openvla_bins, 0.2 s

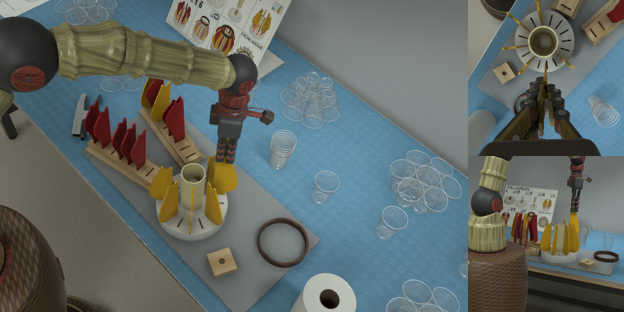R -21 -3 1199, -10 58 80, 8 -80 59, 3. Base. Camera 2096, 9 -58 -81

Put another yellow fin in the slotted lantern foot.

125 140 148 129 122 122 0 128 128 128
